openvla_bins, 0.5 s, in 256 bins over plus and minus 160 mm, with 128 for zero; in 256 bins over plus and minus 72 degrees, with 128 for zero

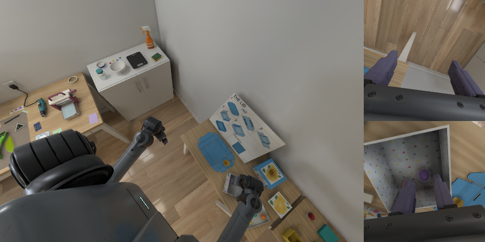R 345 395 779, 0 40 91, -93 -33 15, 34. L -140 103 780, 0 40 92, -71 -65 28, 94. Base. Camera 936, 0 -40 -92

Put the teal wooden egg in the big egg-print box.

159 167 80 129 119 106 102 128 128 128 128 128 128 255 128 128 128
